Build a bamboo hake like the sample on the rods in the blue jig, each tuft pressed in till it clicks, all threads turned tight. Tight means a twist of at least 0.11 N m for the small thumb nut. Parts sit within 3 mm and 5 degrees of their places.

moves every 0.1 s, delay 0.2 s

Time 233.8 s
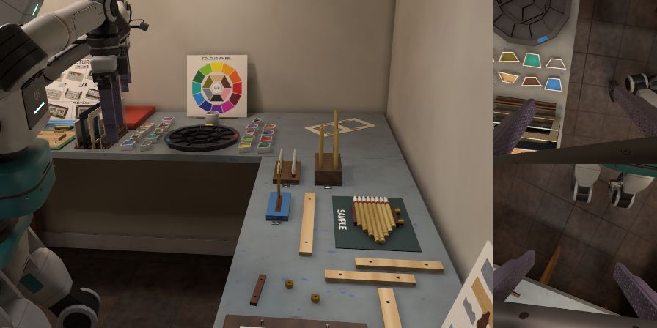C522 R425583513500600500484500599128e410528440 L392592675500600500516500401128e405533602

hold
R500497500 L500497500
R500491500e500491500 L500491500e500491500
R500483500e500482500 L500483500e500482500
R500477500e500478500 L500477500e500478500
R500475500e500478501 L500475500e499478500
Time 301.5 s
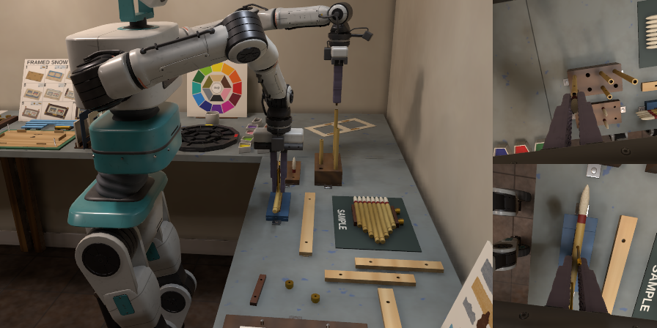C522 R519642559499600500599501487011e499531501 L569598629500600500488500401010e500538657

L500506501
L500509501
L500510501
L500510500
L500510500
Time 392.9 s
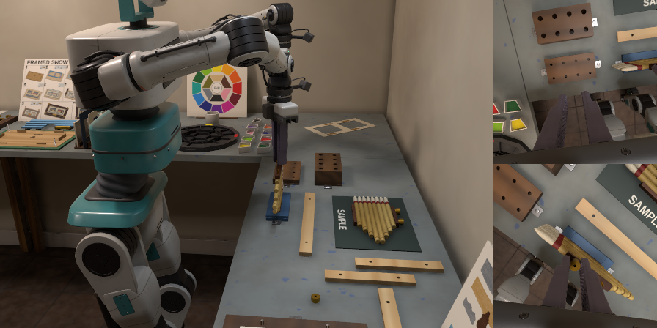C522 R520624566500600500530500405017e499532498 L524597617500600500488500401024e483548678

R500500499500552500500
R500500500499553500500
R500500500499553500500
R500500500500552500500
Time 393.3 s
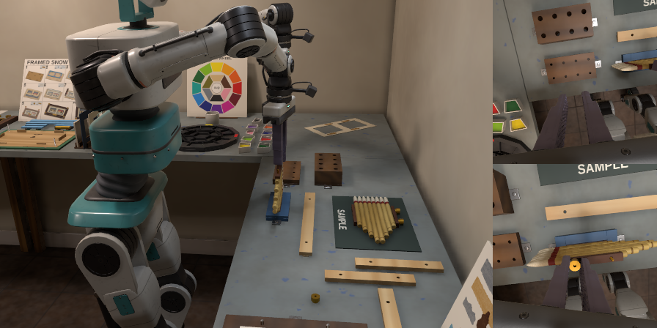C522 R520624566500600500452500412017e498528500 L524597617500600500488500401024e483548678

R499500500500552500500
R500500500500553500500
R500500500499549500500
R500500500499530500500
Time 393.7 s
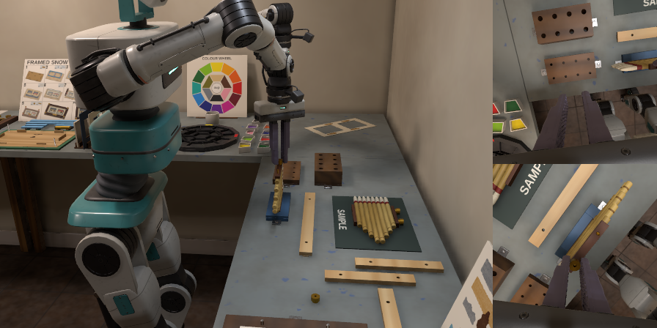C522 R520624566500600500403500474017e496523503 L524597617500600500488500401024e483548678

R500500500500510500500
hold
hold
R500500500500499500510
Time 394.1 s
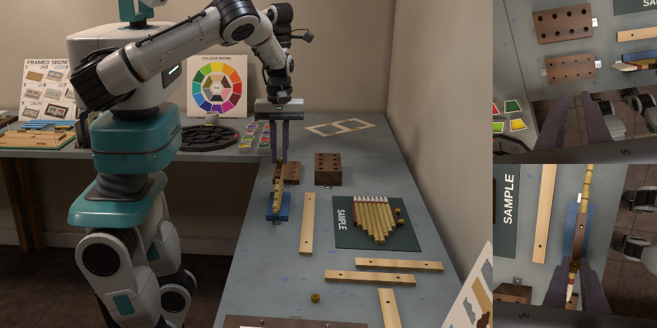C522 R520624566500600500401500511017e495520506 L524597617500600500488500401024e483548678

R500500500500494500500
R500500500500476500500
R500500500500458500500
R500500500500450500500
R500500500500449500500
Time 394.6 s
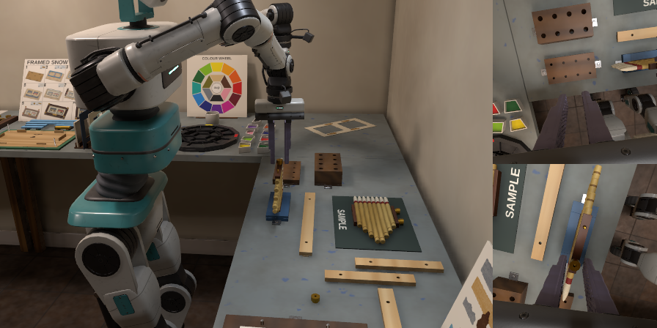C522 R520624566500600500400500494027e495521505 L524597617500600500488500401024e483548678

R500501500500449500500
R500500500500449500500
R500500500500449500500
R500500500500449500500e502507496
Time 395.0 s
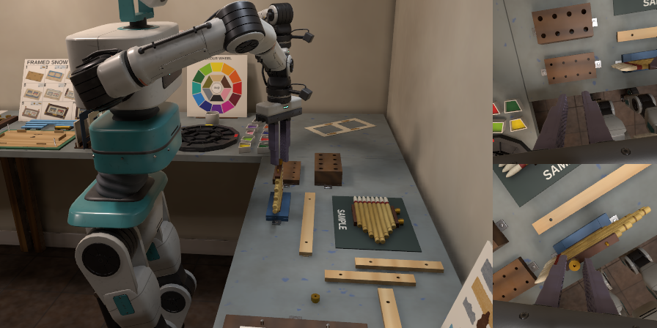C522 R520624566500600500433500426027e497526501 L524597617500600500488500401024e483548678

R500500499500449500500
R499500500500449501500
R500501500500449500500
R501500501500449500500
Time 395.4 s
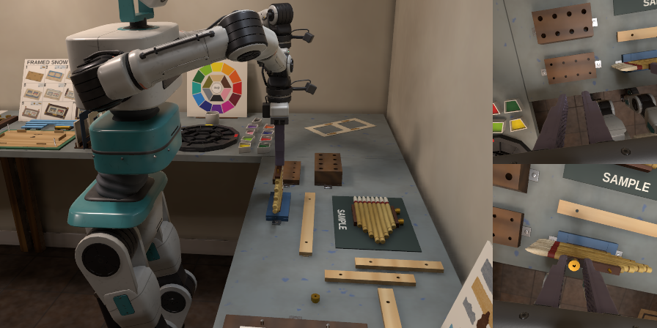C522 R520624566500600500505500400027e499530499 L524597617500600500488500401024e483548678

R500500500500449500500
R500500500500449500500
R500500499500449500500
R500500500500449500500
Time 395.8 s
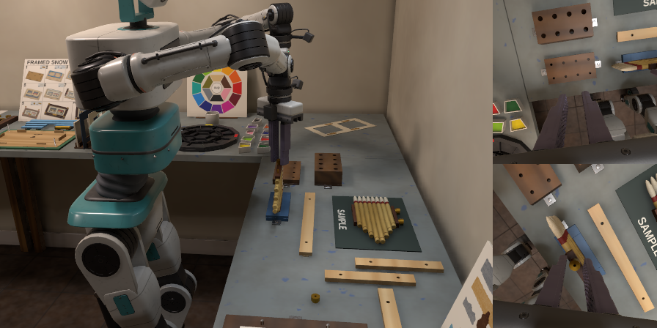C522 R520624566500600500574500433027e500535497 L524597617500600500488500401024e483548678

R499501500500449500500e501504499
R500500501500449500500
R500500500500449500500
R500500500500449500500
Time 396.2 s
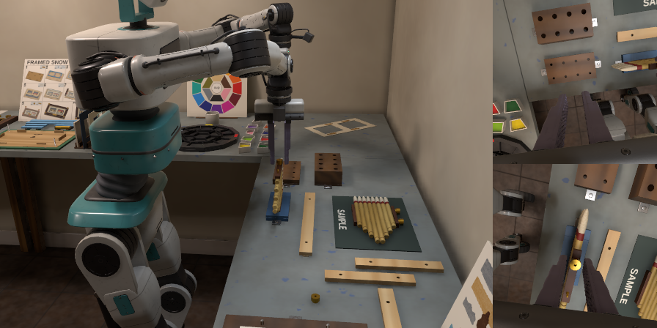C522 R520624566500600500600500505027e500538496 L524597617500600500488500401024e483548678

R500500500500449500500
R500500500499449500500
R500500500499449500500
R500500500500449501500
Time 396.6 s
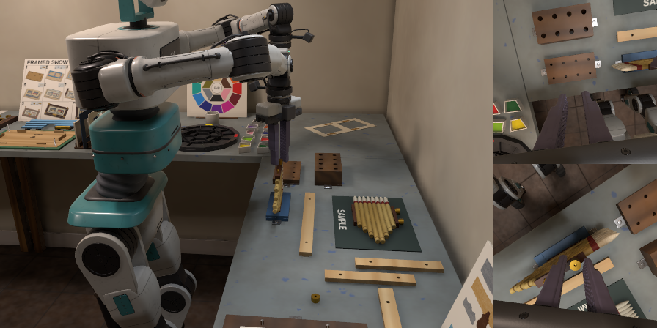C522 R520624566500600500567500574027e501540495 L524597617500600500488500401024e483548678

R500500500500449501500
R500500500500449500500e500501500
R500500500500449500500
R500500500500448500500
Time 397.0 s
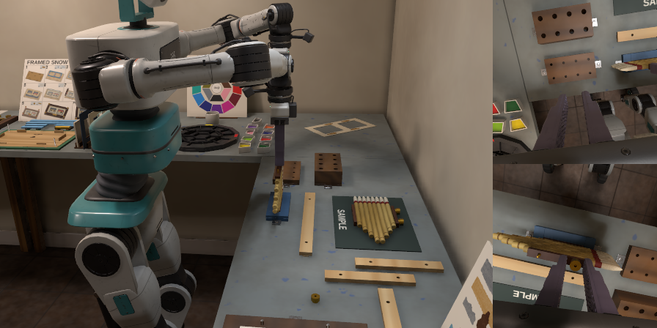C522 R520624566499600500495500600027e501543495 L524597617500600500488500401024e483548678

R500500500500449500500
R500500500500453500500
R500500500500470500500
hold
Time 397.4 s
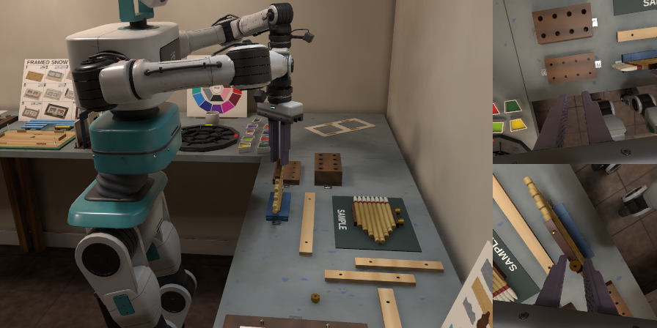C522 R520624566500600500426500567027e501544494 L524597617500600500488500401024e483548678

hold
hold
R500500500500502500473
R500500500500503500500
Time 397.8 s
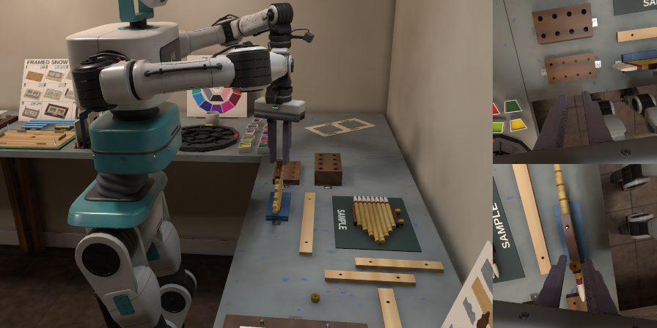C522 R520624566500600500411500545027e501545494 L524597617500600500488500401024e483548678

R500500500500503500500
R500500500500507500500
R500500500500525500500
R500500500500544500500
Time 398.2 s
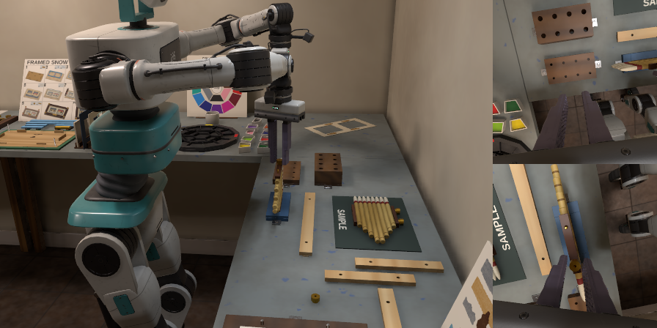C522 R520624566500600500413500549017e501545494 L524597617500600500488500401024e483548678

R500500500500553500500e500493503
R500500500500554500500
R500500500500554500500
R500500500500554500500
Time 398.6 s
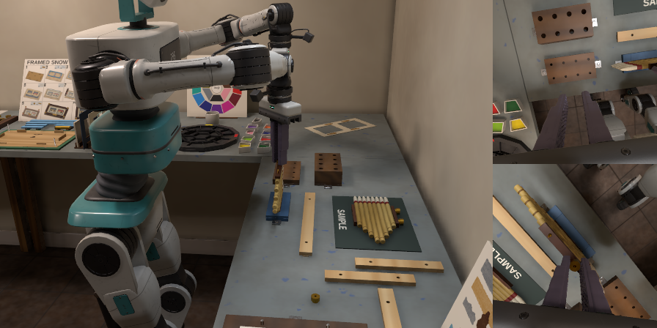C522 R520624566500600500453500588016e501543494 L524597617500600500488500401024e483548678

R500500499500554500500
R500500499500555500500
R500500499500555500500
R500500499499554500500e499492504
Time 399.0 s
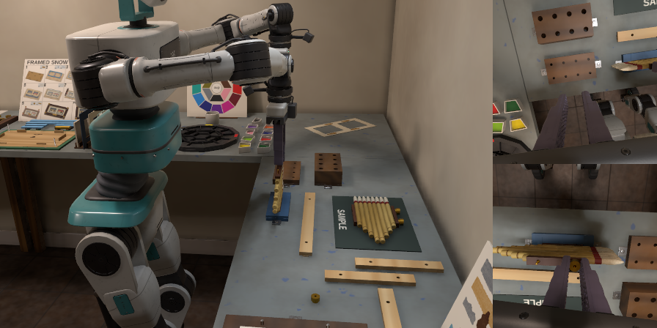C522 R520624566500600500533500594016e501542495 L524597617500600500488500401024e483548678

R500501499499554500500
R500501500500554500500
R500501499500554500500
R500501499500554500500
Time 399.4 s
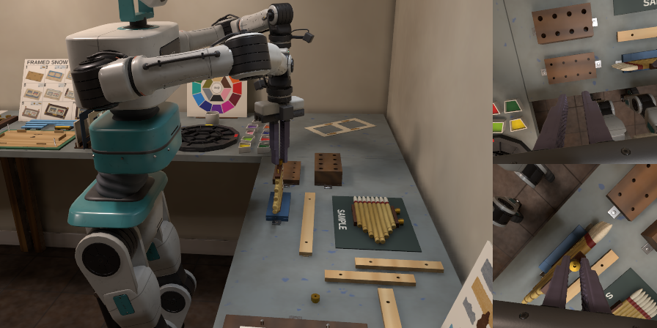C522 R520624566500600500592500539016e501539496 L524597617500600500488500401024e483548678

R500501499499554500500e498490504
R500501500499554500500
R500501500499555500500
R500501499500555500500
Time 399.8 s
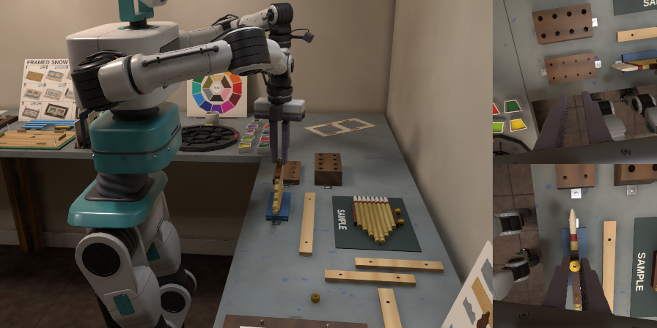C522 R520624566500600500591500458016e500536496 L524597617500600500488500401024e483548678

R500500499500554499500 L500500500
R500500499500554500500
R500500499499554500500
R500500500499554500500e497489508
